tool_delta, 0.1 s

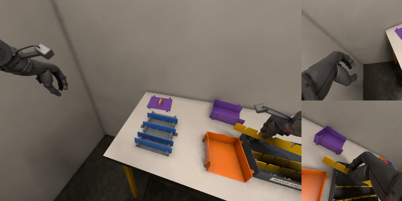R 449 383 281, 5 100 8, 63 -9 77, 0, tips 14 40 124, 23 51 126, 6 53 125, -9 40 61, -20 38 54. L -352 224 376, -1 99 10, 15 10 -98, 23, tips 15 -28 124, 24 -65 125, 6 -65 125, -10 -40 66, -22 -39 60. Base. Camera 497, -1 60 80, 100 1 0

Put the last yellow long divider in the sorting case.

R446524508499502474500t507537479i495480490m499481489r500500501l501500500 L500500500t500500500i499500500m500500500l501500500 B500500500
